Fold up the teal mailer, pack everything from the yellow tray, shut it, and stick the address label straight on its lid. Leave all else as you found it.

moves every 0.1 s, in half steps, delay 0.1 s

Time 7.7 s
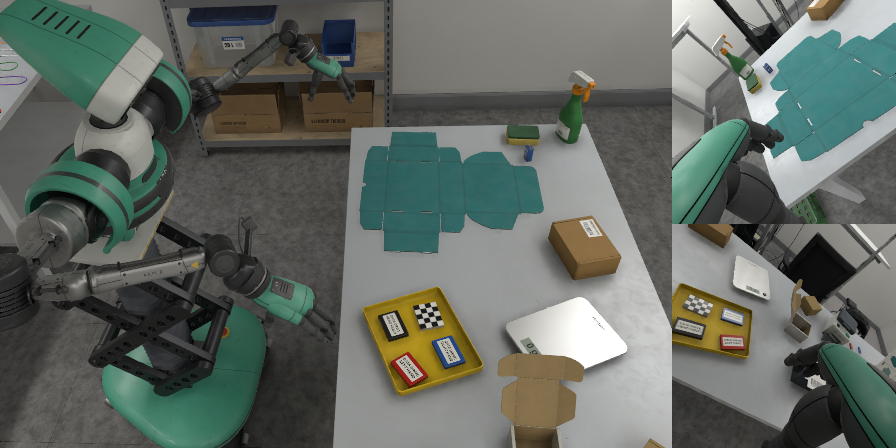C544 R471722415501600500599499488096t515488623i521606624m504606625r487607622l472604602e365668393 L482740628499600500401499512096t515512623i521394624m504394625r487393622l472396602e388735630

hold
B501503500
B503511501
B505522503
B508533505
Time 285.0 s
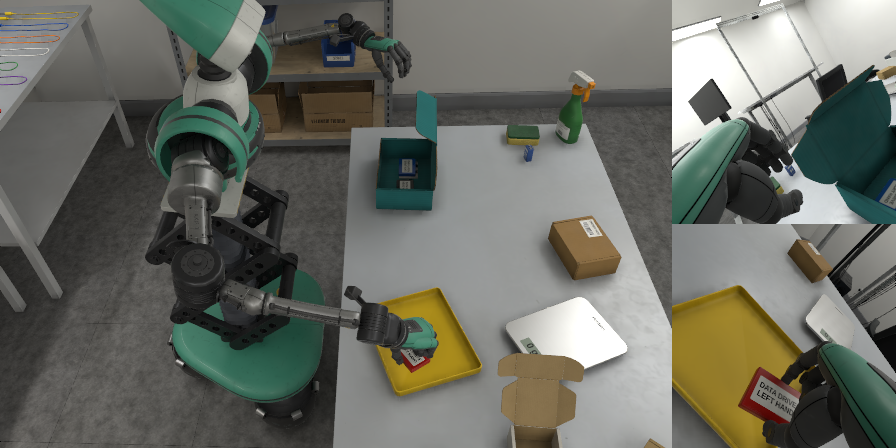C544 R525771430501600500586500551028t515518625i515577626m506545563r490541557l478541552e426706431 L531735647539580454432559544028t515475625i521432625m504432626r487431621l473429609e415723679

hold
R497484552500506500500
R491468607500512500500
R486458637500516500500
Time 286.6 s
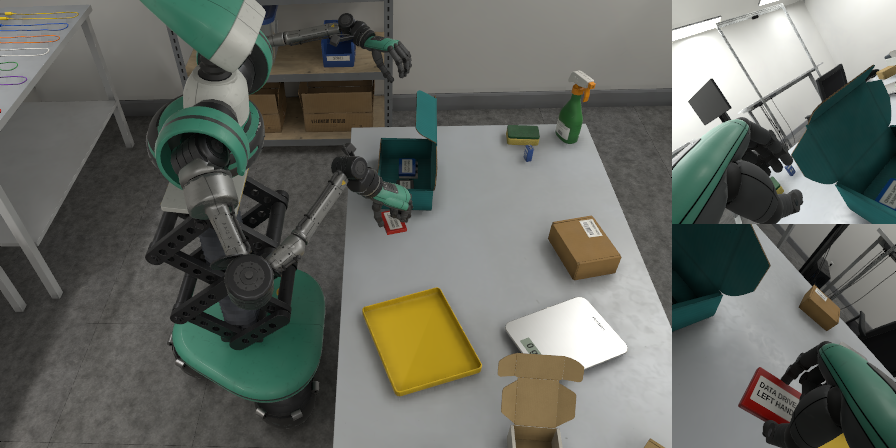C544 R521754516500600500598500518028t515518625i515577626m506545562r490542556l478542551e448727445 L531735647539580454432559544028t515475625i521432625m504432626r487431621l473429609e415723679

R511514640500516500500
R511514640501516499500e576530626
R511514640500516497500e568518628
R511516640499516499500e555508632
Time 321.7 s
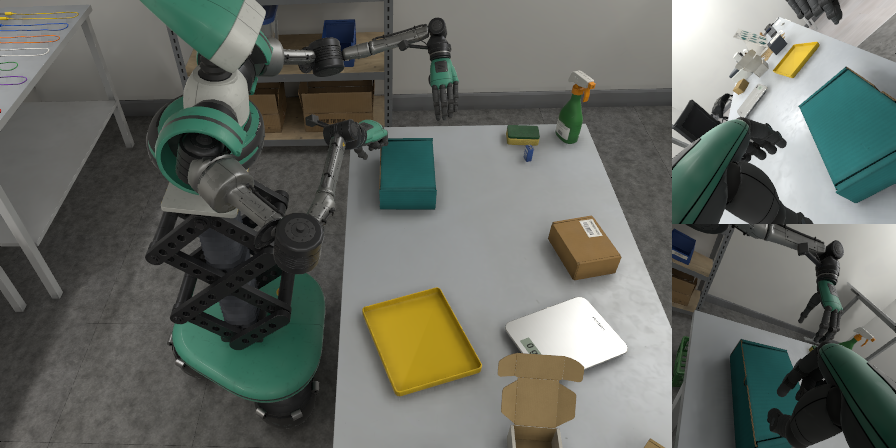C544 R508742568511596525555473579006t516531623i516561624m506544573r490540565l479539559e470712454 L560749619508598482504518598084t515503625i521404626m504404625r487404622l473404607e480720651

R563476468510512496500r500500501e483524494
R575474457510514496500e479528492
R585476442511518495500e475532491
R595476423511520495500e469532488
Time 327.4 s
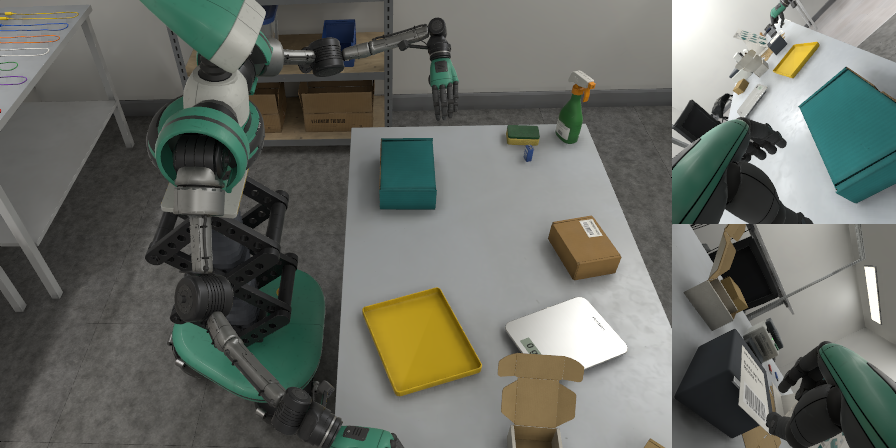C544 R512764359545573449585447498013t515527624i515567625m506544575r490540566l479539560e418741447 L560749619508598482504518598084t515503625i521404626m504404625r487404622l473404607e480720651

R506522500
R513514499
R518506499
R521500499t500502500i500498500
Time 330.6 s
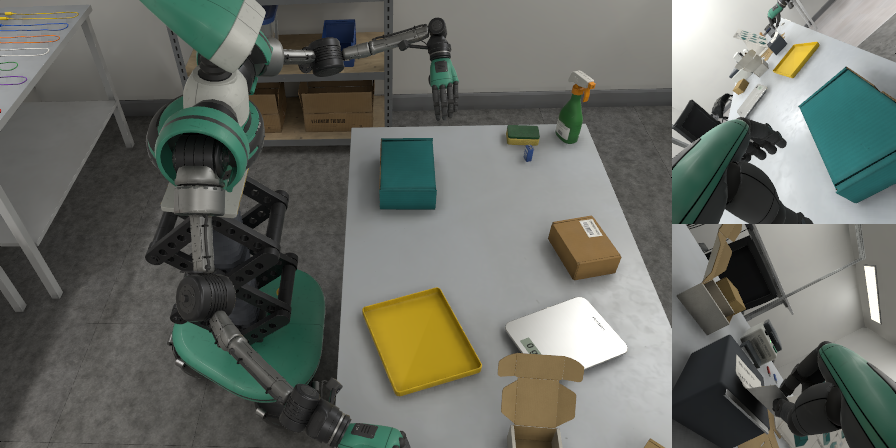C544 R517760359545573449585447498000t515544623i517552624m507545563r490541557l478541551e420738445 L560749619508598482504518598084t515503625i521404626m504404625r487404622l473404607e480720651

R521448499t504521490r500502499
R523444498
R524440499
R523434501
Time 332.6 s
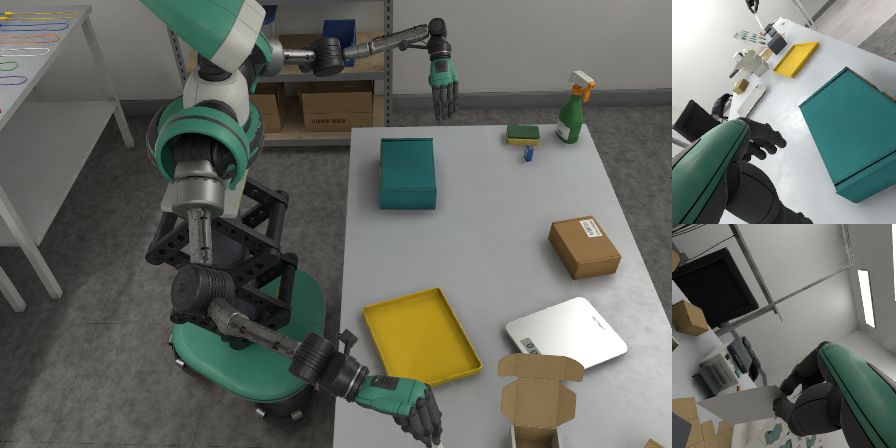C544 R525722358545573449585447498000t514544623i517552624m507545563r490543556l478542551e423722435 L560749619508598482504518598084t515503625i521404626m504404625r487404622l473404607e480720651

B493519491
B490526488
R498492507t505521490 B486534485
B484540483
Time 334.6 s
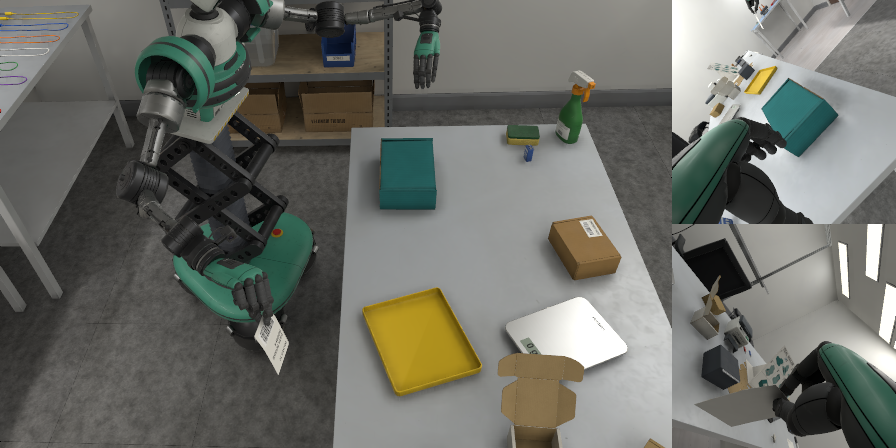C544 R454722418531573439582447477000t515543623i517552624m507545563r490543556l478542551e374723517 L552749662503598480528518594084t515503625i521404626m504404625r487404622l473404607e482720712

Rt506521490i505476487
hold
hold
hold
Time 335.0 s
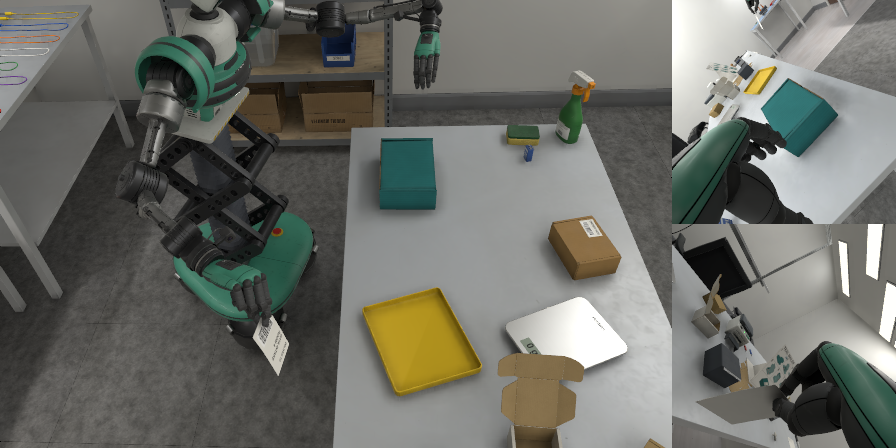C544 R454723417531574440582447477000t515543623i517552624m507545563r490543556l478542551e374723517 L552749661503598481528517594084t515503625i521404626m504404625r487404622l473404607e482720712

hold
hold
R504500507
R524500549500498497500
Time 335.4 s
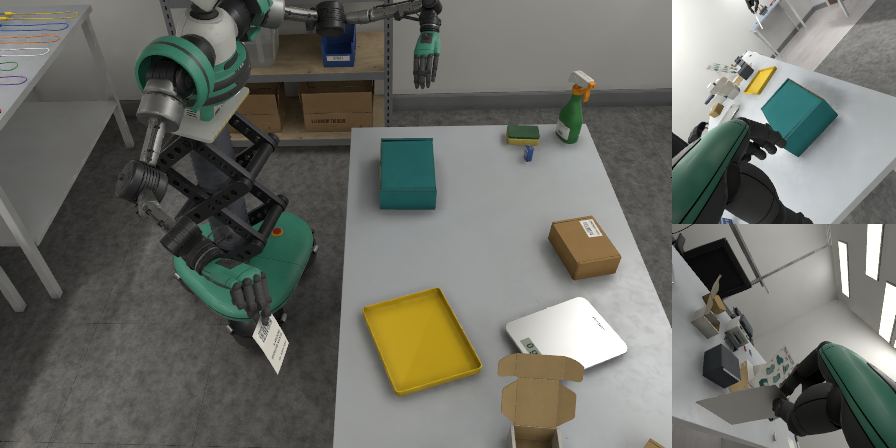C544 R453722418531573439582447477000t515543623i517552624m507545563r490543556l478542551e374722517 L552749662503598481528518594084t515503625i521404626m504404625r487404622l473404607e482720712

R545500595500498494500
R557500622500498494500
R559500628500498494500
R561500627500496494500
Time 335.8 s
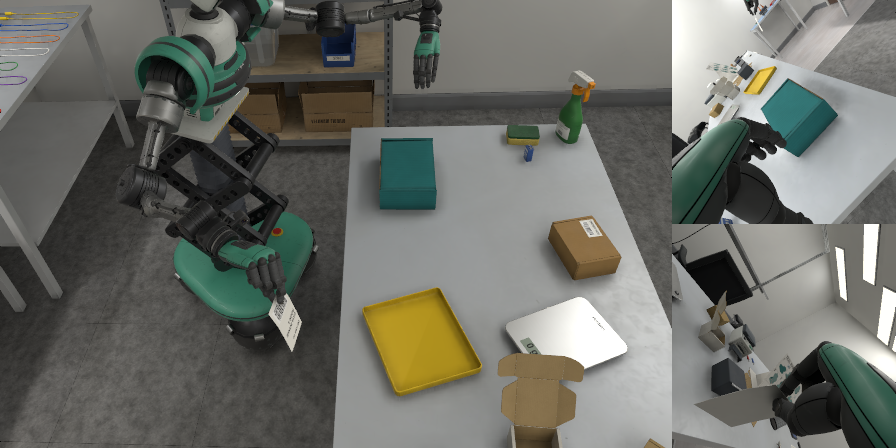C544 R461722433533572440580445478000t515543623i517552624m507545563r490543556l478542551e371730522 L552749662503598481528518594084t515503625i521404626m504404625r487404622l473404607e482720712

R560502625500496494500
R560500625500496494500
R560500625500496494500
R560498625500496494500
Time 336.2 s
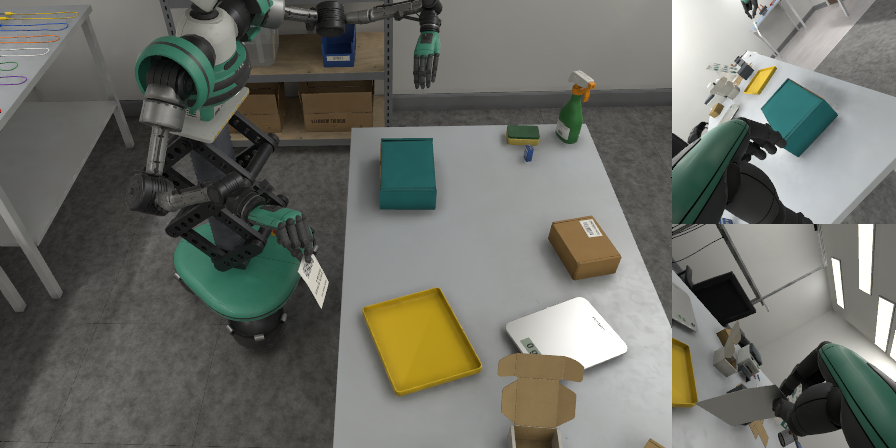C544 R473723459537571440579442480000t515543623i517552624m507545563r490543556l478542551e372741530 L552749662503598481528518594084t515503625i521404626m504404625r487404622l473404607e482720712

R561500624500496494500
R561500624502496493500
R558500624502496493500
R558500624500496494500
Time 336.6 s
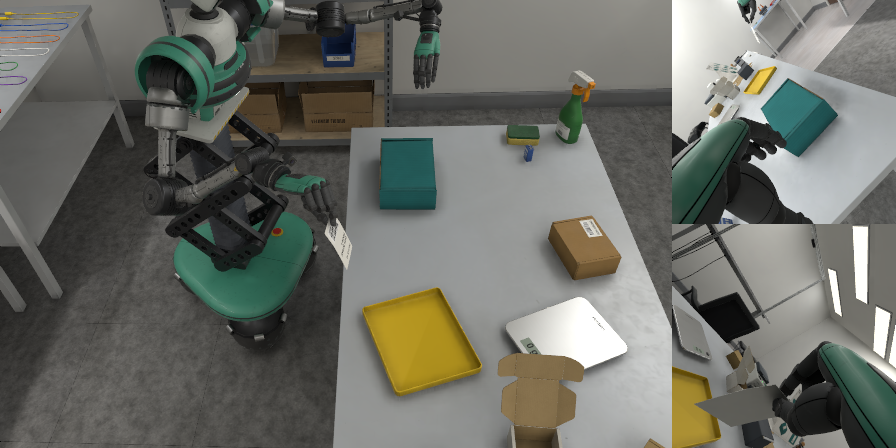C544 R486722484542569441576438481000t515543623i517552624m507545563r490543556l478542551e379750537 L552749662503598481528518594084t515503625i521404626m504404625r487404622l473404607e482720712

R558500624500496494500
R560500625500496494500
R560500625500496494500
R558500624500496494500
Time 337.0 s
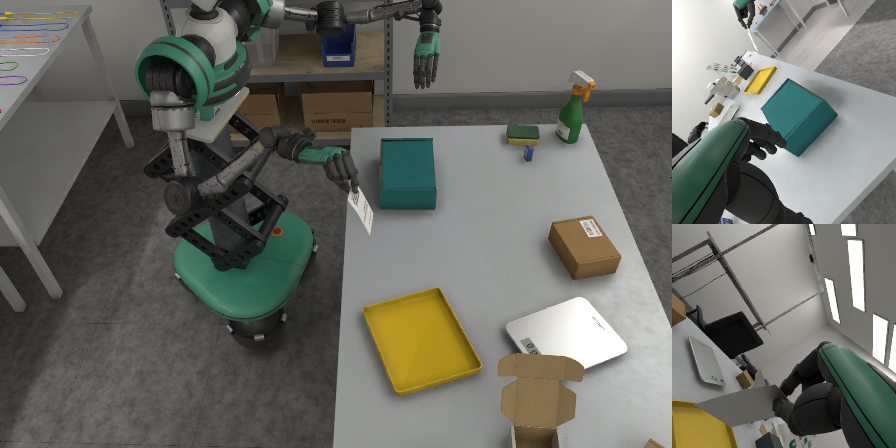C544 R498722510546567442574435483000t515543623i517552624m507545563r490543556l478542551e390756546 L552749662503598481528518594084t515503625i521404626m504404625r487404622l473404607e482720712

R558500624500496494500
R558502624500496494500
R558502624500496494500e558504550
R557502622500496494500e554492523
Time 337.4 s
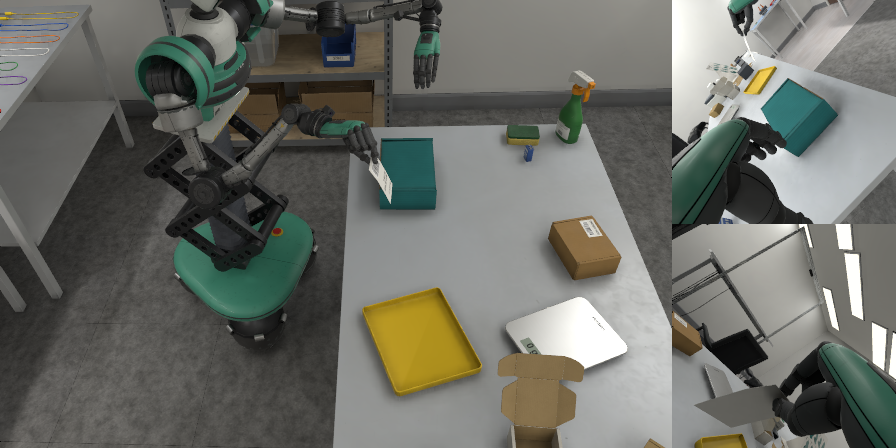C544 R510723535550566443572432485000t515543623i517552624m507545563r490543556l478542551e402760559 L552749662503598481528518594084t515503625i521404626m504404625r487404622l473404607e482720712

R554508616500498494500e552482503
R550520604500498494500e545478496
R544530593t507520491e538480494
R538542582500496497500e528486501
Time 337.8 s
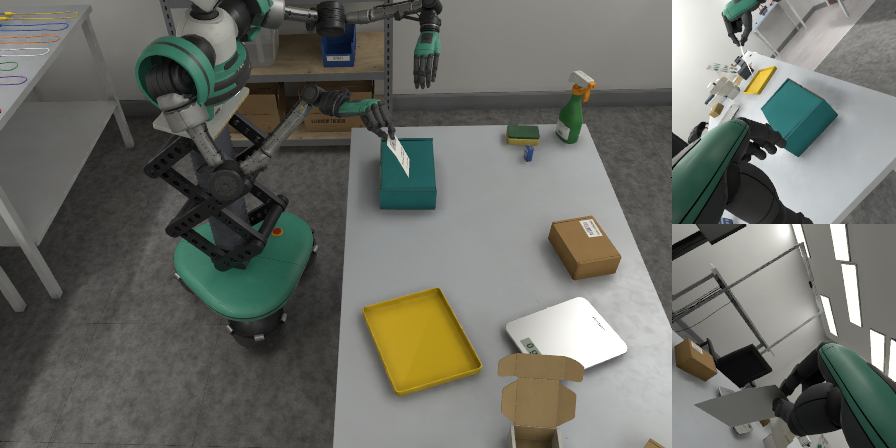C544 R522724559553564444569429486000t515543623i517552624m507545563r490543556l478542551e413758562 L552749662503598481528518594084t515503625i521404626m504404625r487404622l473404607e482720712

R533552573502496496500e523490504
R532558569500496494500e521490502
R532560566e528486498
R532558566500498497500e528488512
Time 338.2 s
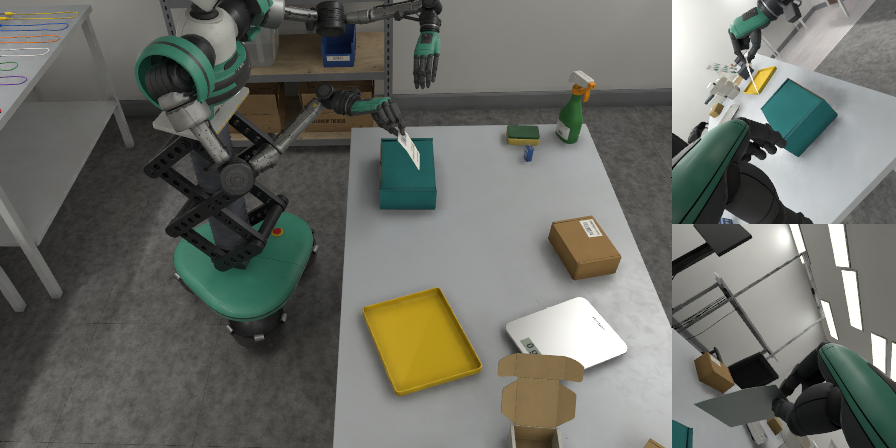C544 R529734575556562445568427487000t516543623i517552624m507545563r490543556l478542551e418755562 L552749662503598481528518594084t515503625i521404626m504404625r487404622l473404607e482720712

R528554562502498496500
R517534542
hold
R500500500
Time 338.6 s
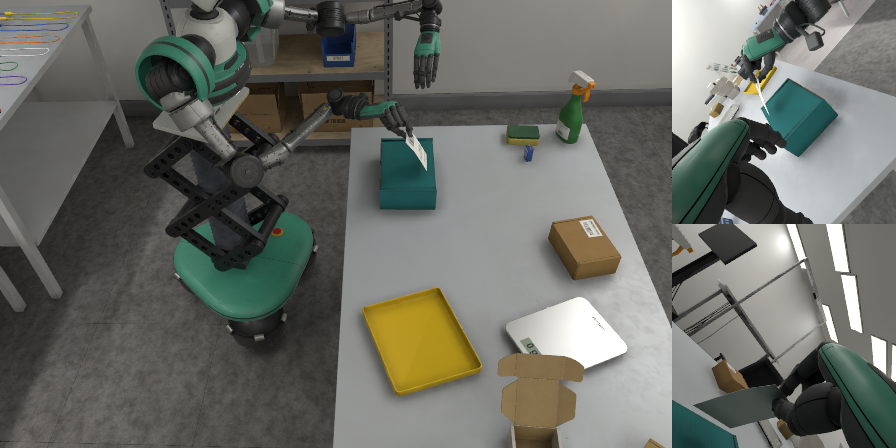C544 R535745587558561445566426487000t516543623i517552624m507545563r490543556l478542551e423754566 L552749662503598481528518594084t515503625i521404626m504404625r487404622l473404607e482720712

hold
hold
hold
R506514503
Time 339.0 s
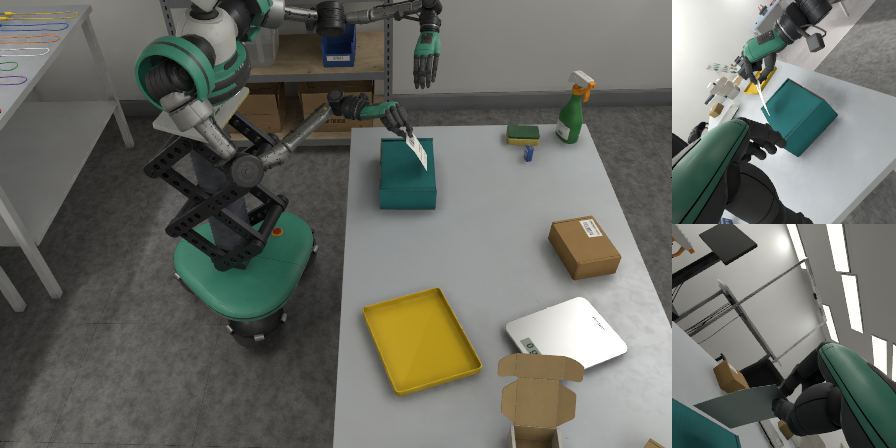C544 R535745587558561446566426487000t516543623i517552624m507545563r490543556l478542551e423754567 L552749662503598481528518594084t515503625i521404626m504404625r487404622l473404607e482720712

R510528505
R505534506499498499500
R496528504497498497500
R487524504499500496500
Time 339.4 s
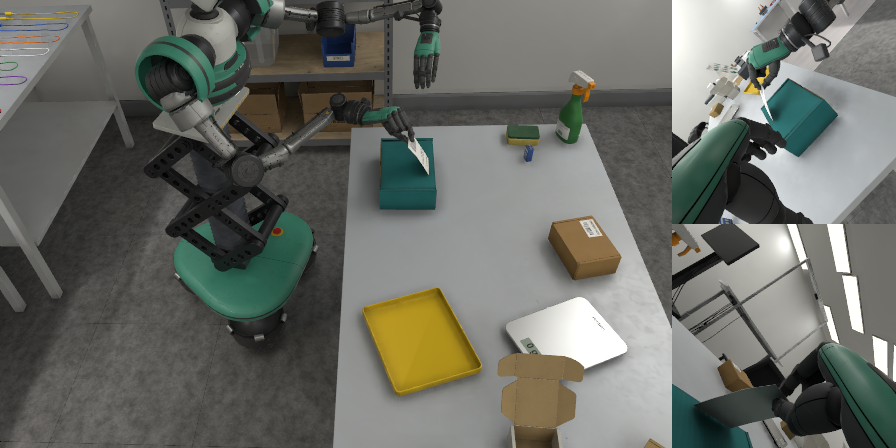C544 R536750588559560446566425488000t516543623i517552624m507545563r490543556l478542551e423754568 L552749662503598481528518594084t515503625i521404626m504404625r487404622l473404607e482720712

R480522502499500496500t506521490
R477522502500500494500
R479522501500500494500
R480526502500500494500t505521490
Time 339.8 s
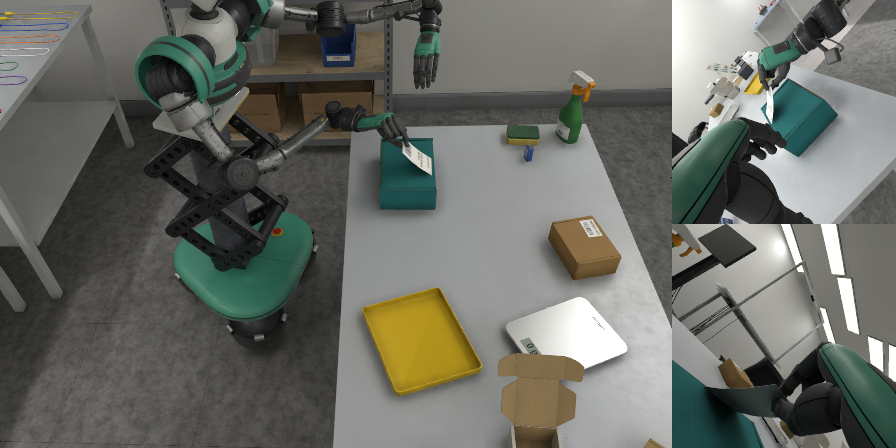C544 R533754588561558445563423489000t516543623i517552624m507545563r490543556l478542551e419756567 L552749662503598481528518594084t515503625i521404626m504404625r487404622l473404607e482720712

R482526501500500494500
R483528502500500494500
R484528501499500493500
R487530501497500494500
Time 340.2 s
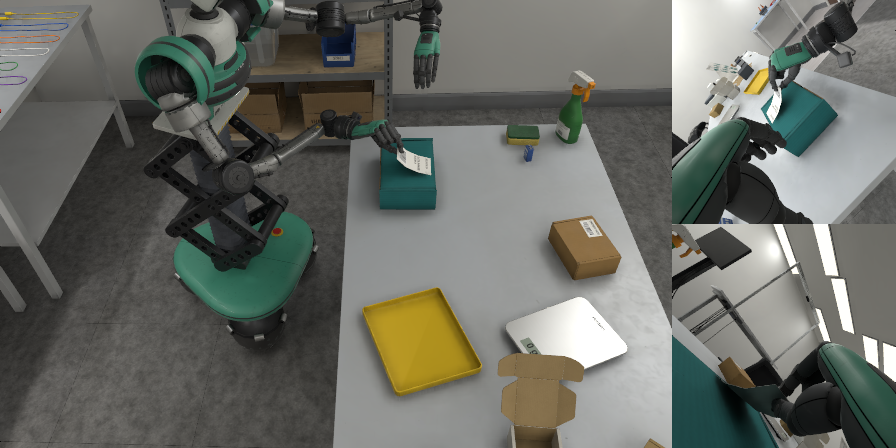C544 R529760589563555445560421489000t516543623i517552624m507545563r490543556l478542551e415758566 L552749662503598481528518594084t515503625i521404626m504404625r487404622l473404607e482720712

R490532501499500496500
R492532500500500494500e496500496
R493528501500500494500
R497518500
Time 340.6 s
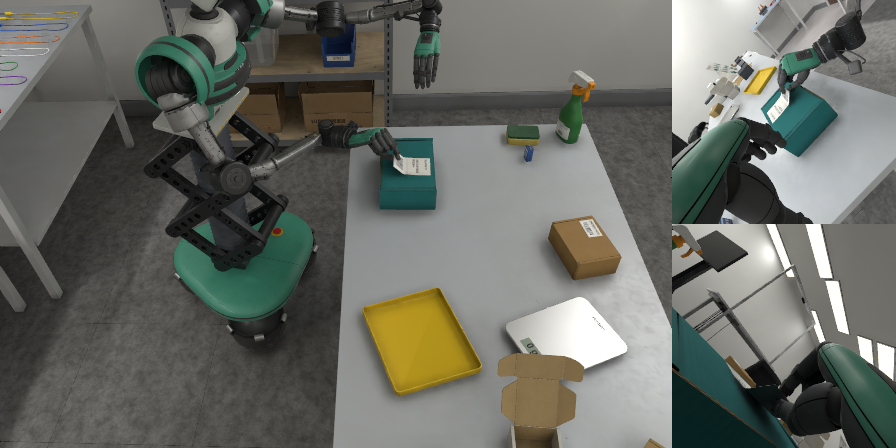C544 R527767589565552445556418489000t516543623i517552624m507545563r490543556l478542551e413759565 L552749662503598481528518594084t515503625i521404626m504404625r487404622l473404607e482720712

hold
R500502500500500500500
hold
R500500500500500506500t504516493i504482491
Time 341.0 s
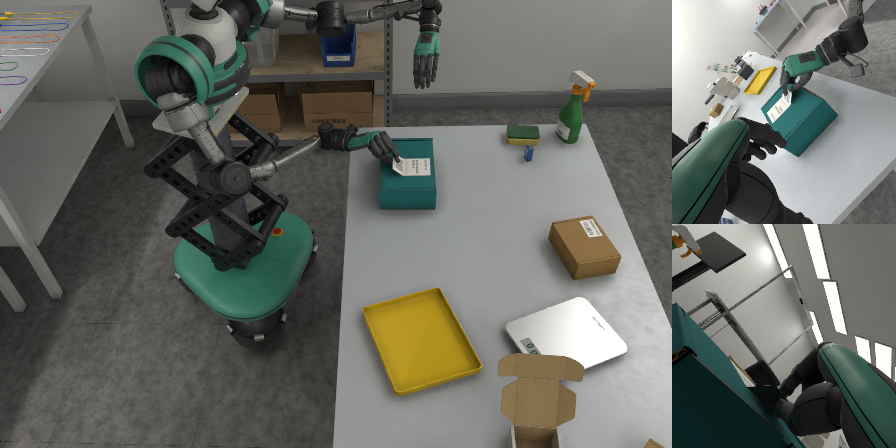C544 R527768589566551445555417489000t516543623i517552624m507545563r490543556l478542551e413758565 L552749662503598481528518594084t515503625i521404626m504404625r487404622l473404607e482719712

R506500497502500534500t501505498i501494497
R511498495505498567500t500499500i500501500e522494509
R517496495506496585500t500499500i500501500e546484517
R519496496506494588500e567472528
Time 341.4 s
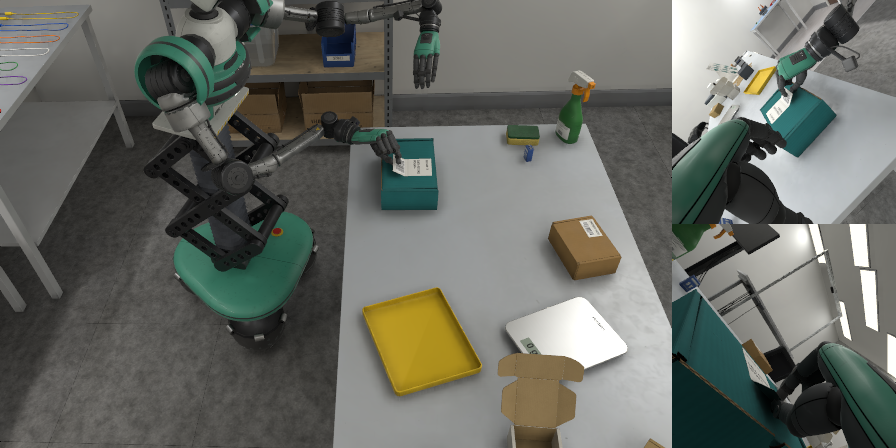C544 R528768588548570446577438488000t516541623i517553624m507545563r490543556l478542551e414758566 L552749662503598481528518594084t515503625i521404626m504404625r487404622l473404607e482720712

R520500498504494586500t500500499i500501500e581458537
R520502498504496584500t500499500i500502500
R518506499505496572500t499495499i499506500m500499504r500498504l501498502e584438534
R516510499505496558500t500497500m500499505l501498503e574434518
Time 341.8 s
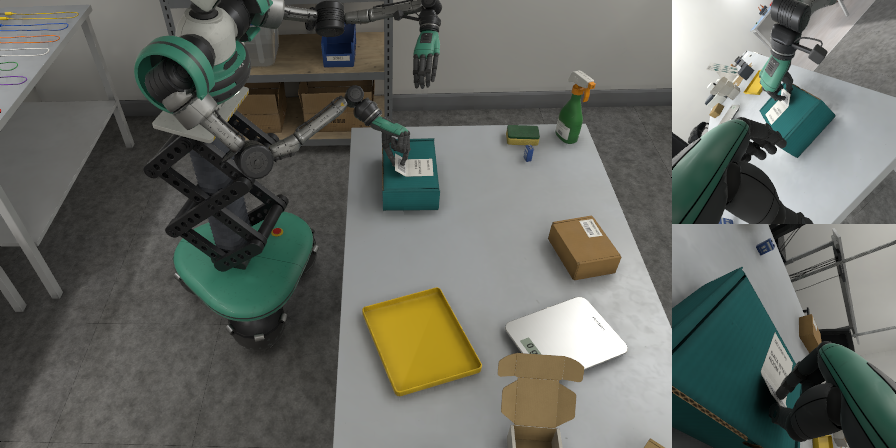C544 R530768588503586450599491490001t515536624i516558625m507545563r490543556l478542551e430750573 L552748662503598481528518594084t515503625i521404626m504404625r487404622l473404607e482719712

R511512498503498544500t500494500i499507500m500499504r500499503l500498505e558440503
R509510497503500533500t501495500i500506500m500499507r500499506e545450502
R506514497502500523500t501494500i500507500e531462504
R504514496502502517500t500493500i499510501r500499505l501500502e521472505
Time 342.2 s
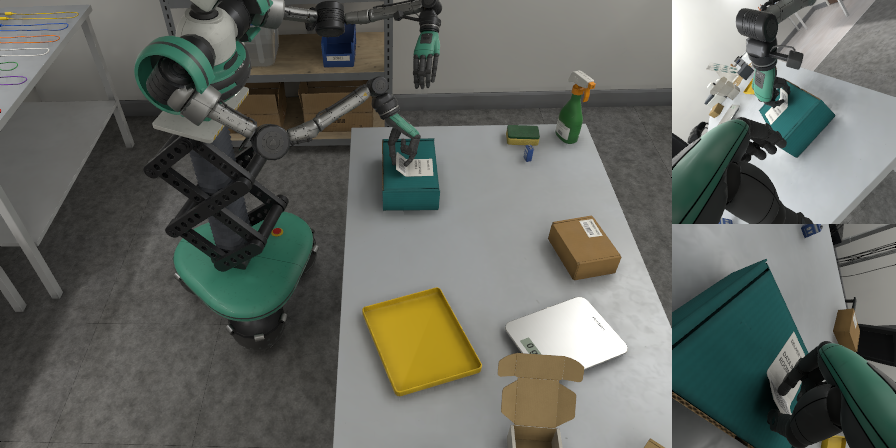C544 R532768588479585451598520492008t515529624i515562624m507543570r490541562l478539556e443738575 L552749662503598481528518594084t515503625i521404626m504404625r487404622l473404607e482720712

R500514497501502513500t499493500i499512502m499500502e513482499
Rt499491500i499516502m499501502l501500502e506492495
R493514498t499490500i499518502r500500501l500500502
R493514498t499494501i499521503e495502486
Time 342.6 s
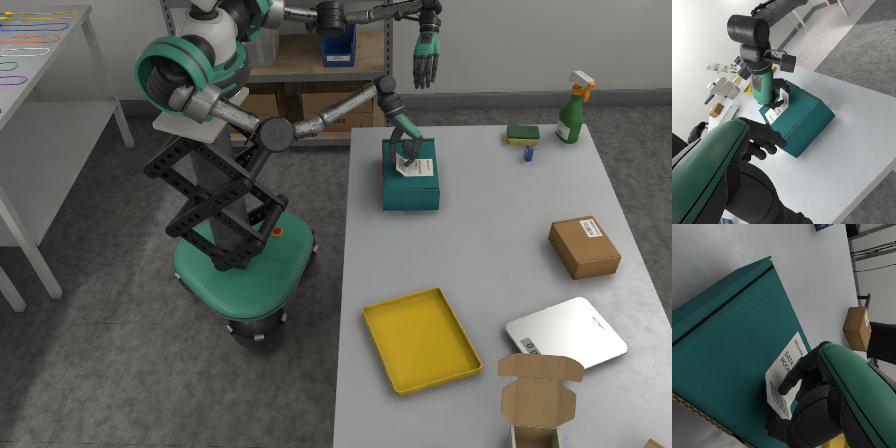C544 R532768588473583452596527492016t515522624i515564623m506543574r490540565l479539558e447733576 L552749662503598481528518594084t515503625i521404626m504404625r487404622l473404607e482720712

R493514498500500500500t500500501i500521503e495504486
R494514497t500500501i500523502
R496516496500500500500i501524501
R496516496i501523501
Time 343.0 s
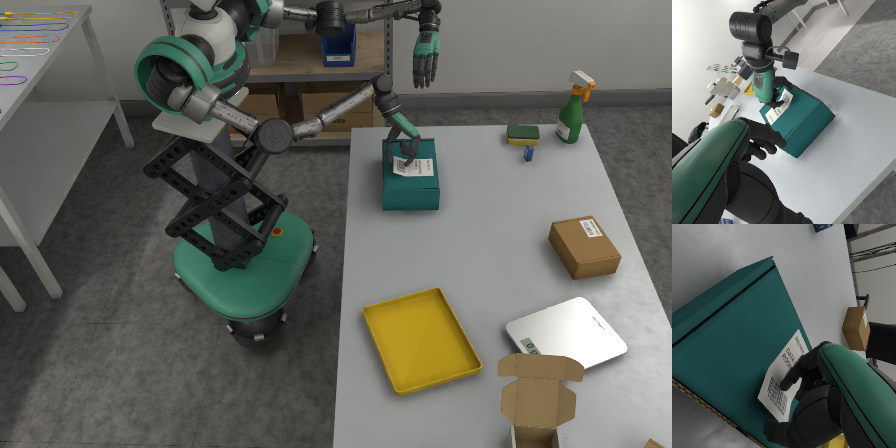C544 R530768589474584452596526492023t515519625i515570624m506544574r490540566l479539559e446733574 L552748662503598481528518594084t515503625i521404626m504404625r487404622l473404607e482720712

R496516496500500500500t500498499i502526500
R496518496
R497518497500502500500t500496500i502528499
R496518496501502499500i503523499
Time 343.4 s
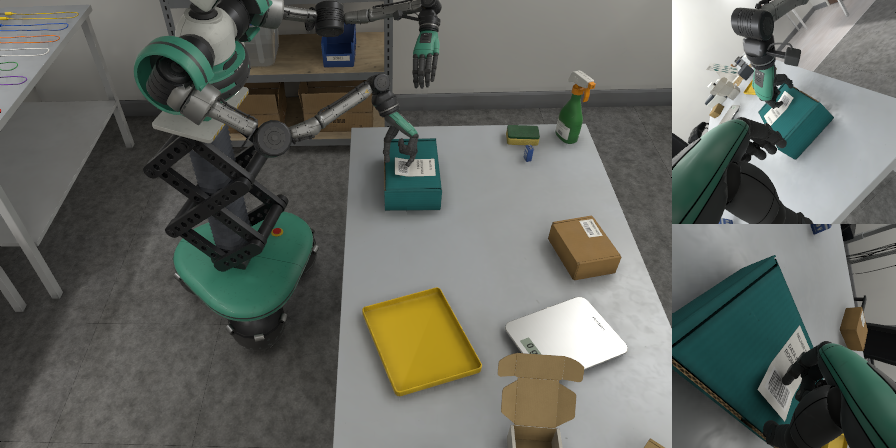C544 R529767589475584452597524492029t515517624i514579625m506544574r490540566l479539559e445734572 L551748662503598481528518594084t515503625i521404626m504404625r487404622l473404607e482720712

R497506494502502493500t500494501i504527498
R502492493506500486500t500495500i504526497
R512478492515502481500i504517497
R520466489526504475500i501497501
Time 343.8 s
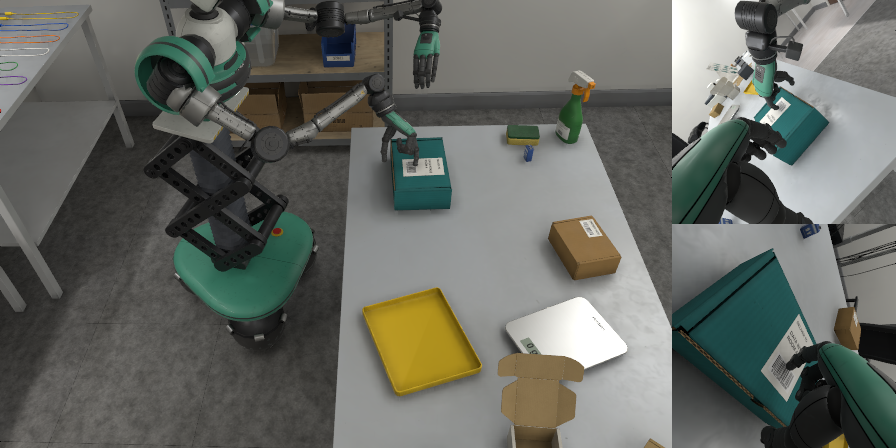C544 R529766588481587454598517493047t515511625i517604623m506544574r490540566l479539559e443736570 L552749662503598481528518594084t515503625i521404626m504404625r487404622l473404607e482720712

R526458490539504474500i497482503
R527460488545504475500i497479503e483506470
R522472491532504481500i498485501e490500474
hold
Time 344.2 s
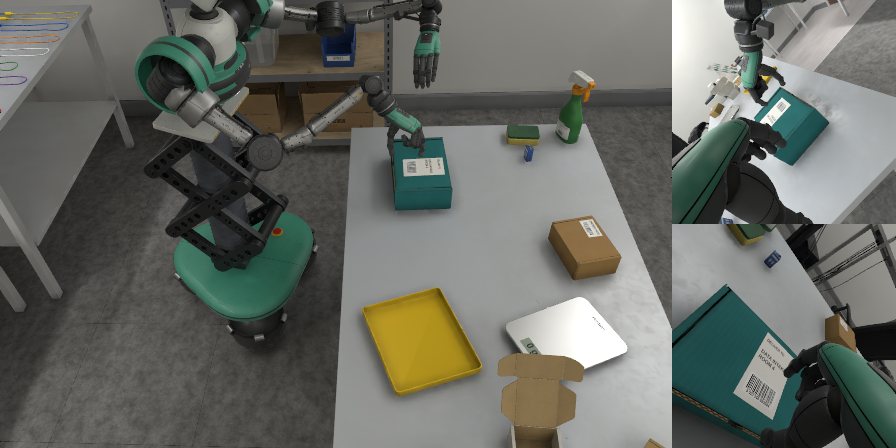C544 R535758587497598479600501492040t515510624i515587626m506544574r490540566l479539559e440738565 L552748662503598481528518594084t515503625i521404626m504404625r487404622l473404607e482720712

hold
hold
hold
hold
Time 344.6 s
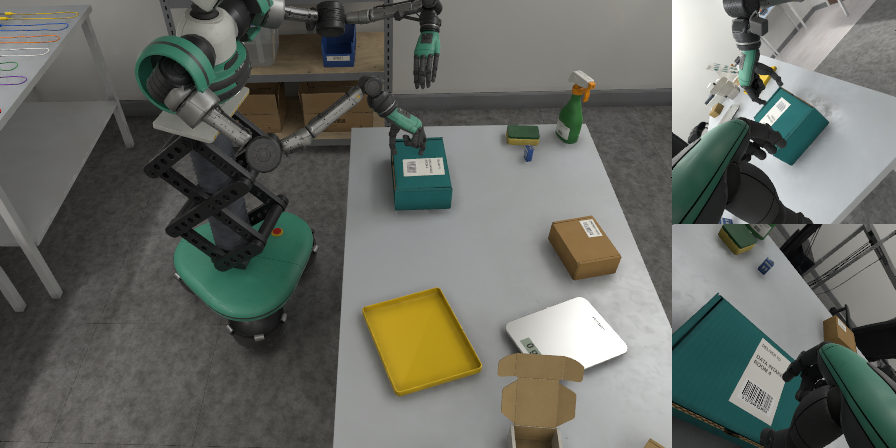C544 R536758587498598482600500491038t515510624i515583625m506544574r490540566l479539559e439738563 L552749662503598481528518594084t515503625i521404626m504404625r487404622l473404607e482719712

hold
R497502500
hold
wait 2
R526516498501496501500
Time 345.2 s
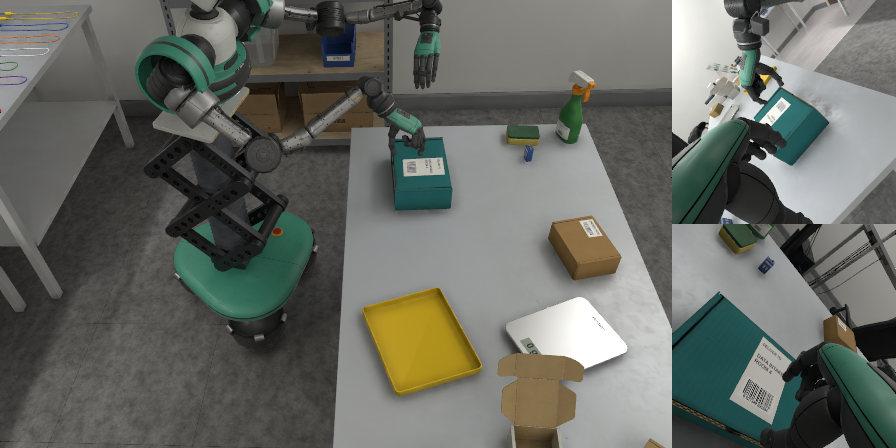C544 R535758587498598481600500491038t515510624i515583625m506544574r490540566l479539559e439738563 L552749662503598481528518594084t515503625i521404626m504404625r487404622l473404607e482719712

R550534497501492501500
R560544496501492501500
R551542496501492501500
R535538497500494500500
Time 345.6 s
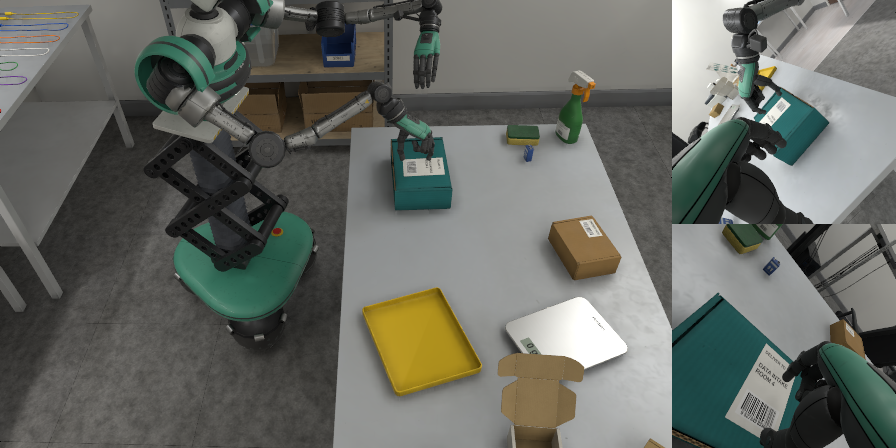C544 R543764587498598482600502495038t515510624i515583625m506544574r490540566l479539559e442735566 L552749662503598481528518594084t515503625i521404626m504404625r487404622l473404607e482719712

R518534499
R506522500500500494500
R499522499500500492500
R497522497500500492500i501505501
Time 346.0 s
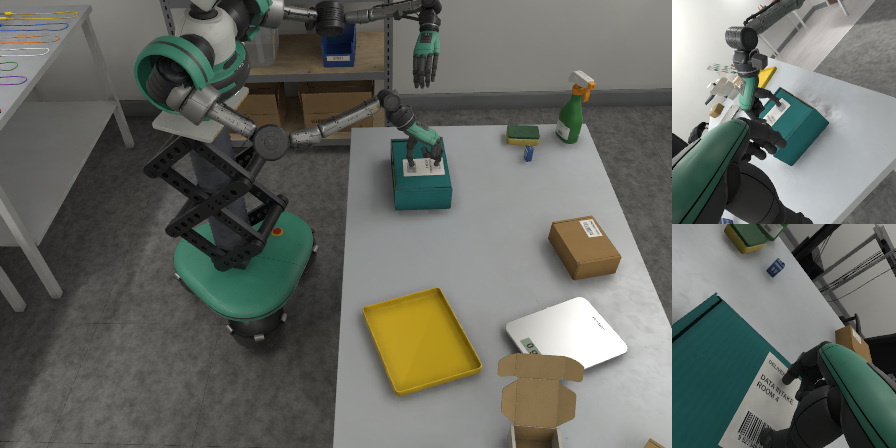C544 R548768586500598482600499498036t515510624i514579625m506544574r490540566l479539559e444734569 L551748662503598481528518594084t515503625i521404626m504404625r487404622l473404607e482719712

R496520498499500493500
R483508497499500501500t502501500i501503500
R470498495500500508500i500501500
R465496495501500510500t503499501i500499500
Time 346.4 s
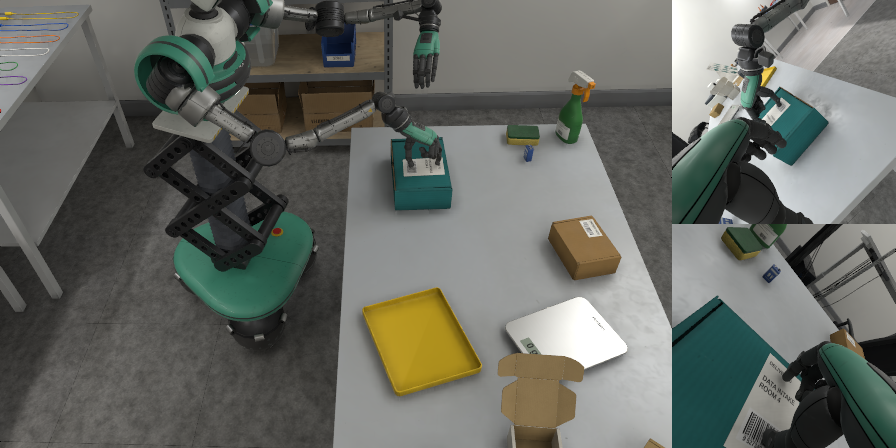C544 R547769587504598482600495498037t513512624i515585626m506544574r490540566l479539559e442737567 L552749662503598481528518594084t515503625i521404626m504404625r487404622l473404607e482720712

R465500497501500510500t501504500i500496500
R472510499t501510500i501491500m500500497r500500498l500500498
R480518502t500516498i501485499r500500497l501500497
R489520502t499496500i500498500m500500501r500500501l500500501
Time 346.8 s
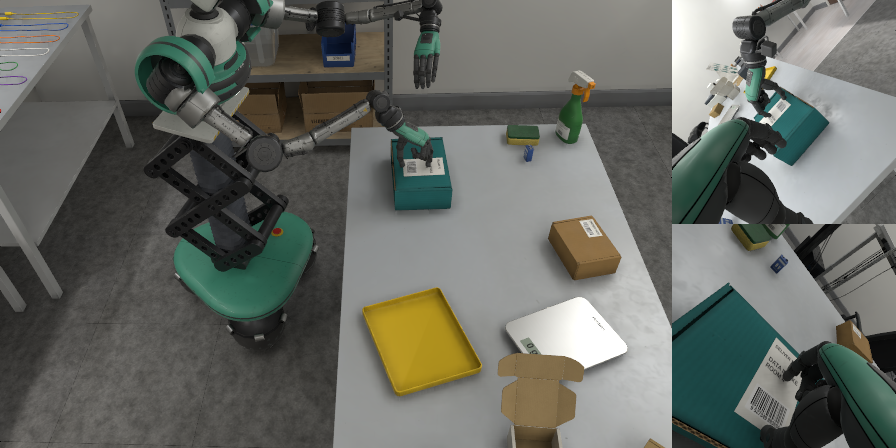C544 R540768586499598482600500498034t516515624i515584626m506544574r490540566l478539559e439739565 L552748662503598481528518594084t515503625i521404626m504404625r487404622l473404607e482719712

Ri501499500r500500502l500500502
Rr500500502l500500502
R497518497i503500500
hold
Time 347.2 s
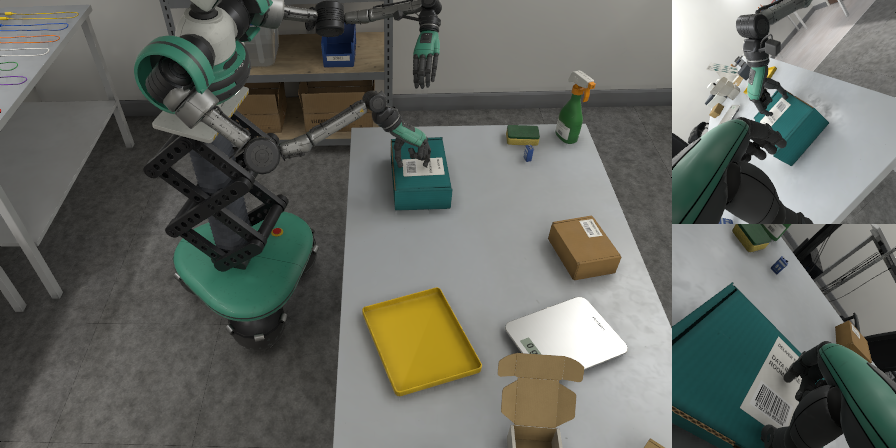C544 R539769587501598482600499498036t515512624i513584625m506544574r490540566l478539559e438740564 L552748662503598481528518594084t515503625i521404626m504404625r487404622l473404607e482719712

Ri503499501
R497514497t500498500i503500501
R495496491t500492500i503507501
R492476486t500487500i503514501
R488448476t500483500i503519499e508480473
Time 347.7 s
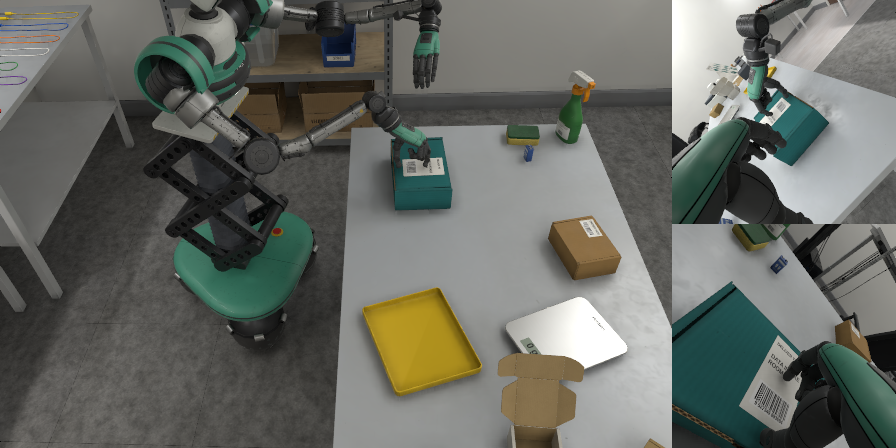C544 R539768586500598482600500498041t515509624i516586625m506544575r490540566l479539559e438740564 L552749662503598481528518594084t515503625i521404626m504404625r487404622l473404607e482720712

R484428468500500503500t501484498i500516497e507468455
R479418460i498508498e504466452
R476418454t500495499e500472459
R476416451
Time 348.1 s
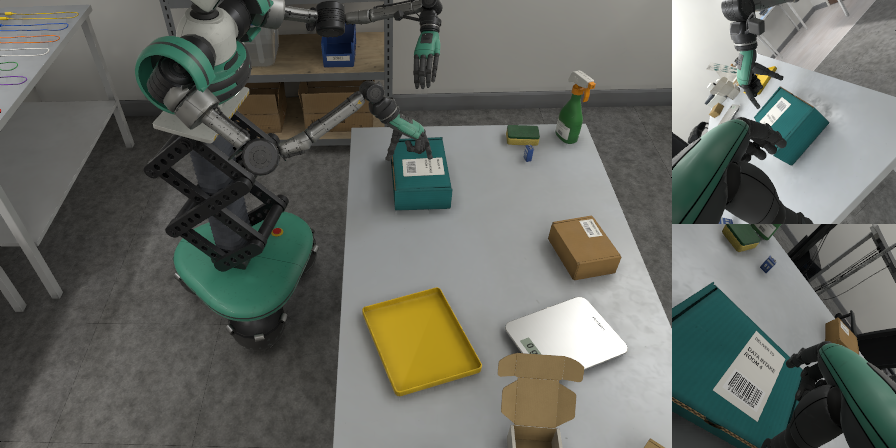C544 R536756580498598482600501498070t515490623i517606624m506544575r490540566l479539559e438735556 L552749662503598481528518594084t515503625i521404626m504404625r487404622l473404607e482720712

R477422455
R485448473
hold
hold
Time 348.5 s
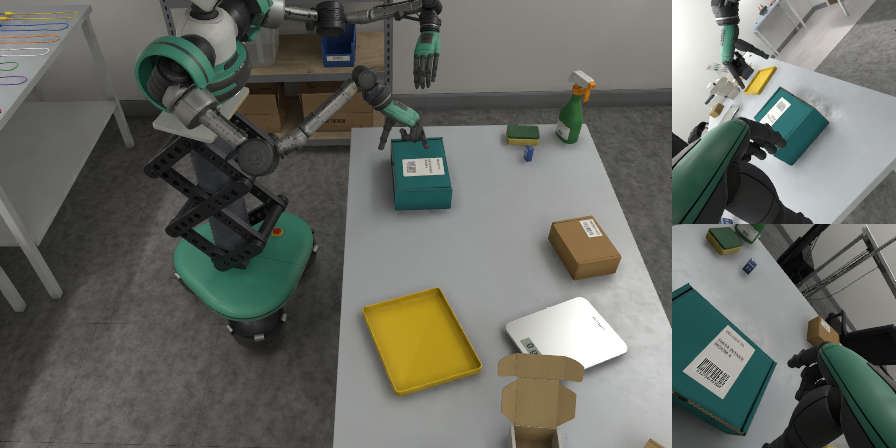C544 R531741572498598482600501498072t515488623i515606624m506544575r490540566l479539559e438731550 L552749662503598481528518594084t515503625i521404626m504404625r487404622l473404607e482719712

hold
R500500500
hold
hold
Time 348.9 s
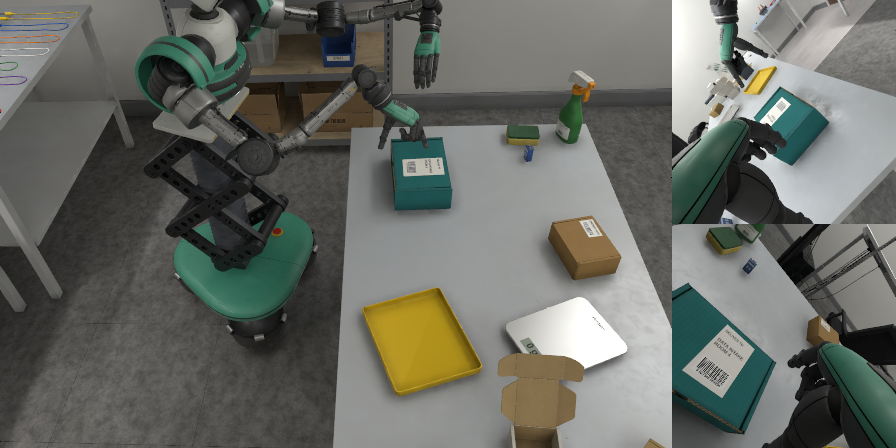C544 R531741572498598482600502498072t515488623i515606624m506544575r490540566l479539559e438731550 L552749662503598481528518594084t515503625i521404626m504404625r487404622l473404607e482720712

R500498500
hold
hold
R500500500
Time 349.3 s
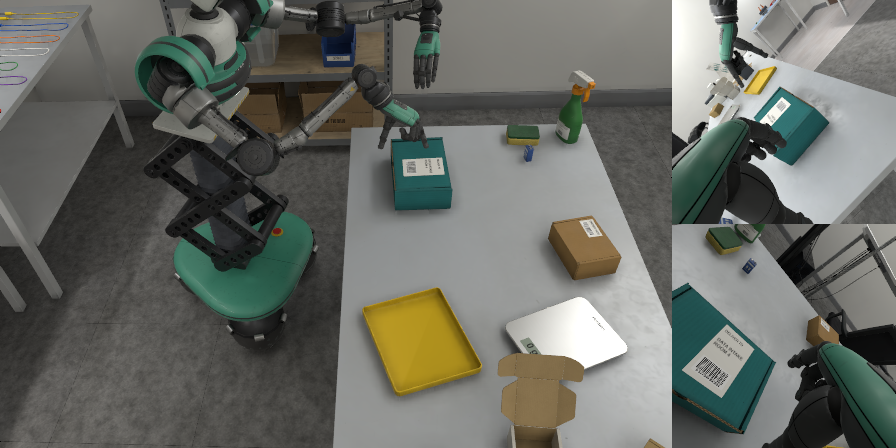C544 R531741571498598482600502498072t515488623i515606624m506544575r490540566l479539559e438731550 L552749662503598481528518594084t515503625i521404626m504404625r487404622l473404607e482720712

hold
hold
hold
hold
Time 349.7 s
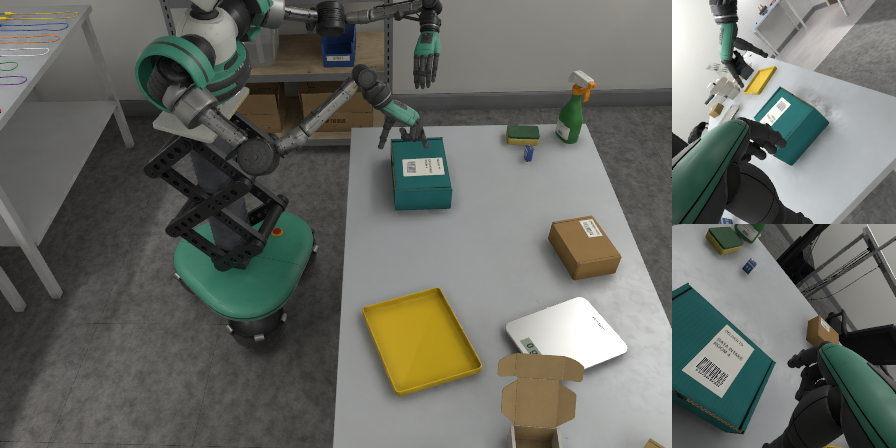C544 R531741571498598482600502498072t515488623i515606624m506544575r490540566l479539559e438731550 L552749662503598481528518594084t515503625i521404626m504404625r487404622l473404607e482720712

done
